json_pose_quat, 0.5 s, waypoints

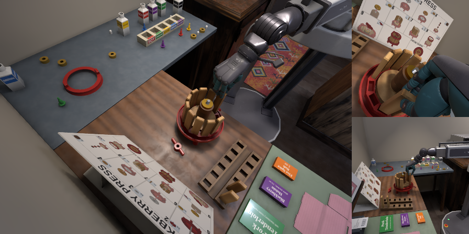R 579 -370 185, 3 2 -100, 79 -61 1, 8, tips 15 34 121, 23 57 122, 6 57 122, -8 29 71, -17 29 63. Base. Camera 1023 -443 641, -53 -9 -85, -33 94 10
{"arm": {"position": [0.579, -0.370, 0.185], "rotation": [0.004, -0.896, -0.443, -0.017], "gripper": 0.008, "thumb": [0.015, 0.034, 0.121], "index": [0.023, 0.057, 0.122], "middle": [0.006, 0.057, 0.122], "ring": [-0.008, 0.029, 0.071], "little": [-0.017, 0.029, 0.063]}, "base": [0.000, 0.000, 0.000]}

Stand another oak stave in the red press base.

{"arm": {"position": [0.579, -0.370, 0.164], "rotation": [0.003, -0.896, -0.444, -0.017], "gripper": 0.000, "thumb": [0.017, 0.054, 0.113], "index": [0.021, 0.045, 0.118], "middle": [0.005, 0.048, 0.117], "ring": [-0.008, 0.029, 0.069], "little": [-0.016, 0.030, 0.064]}}
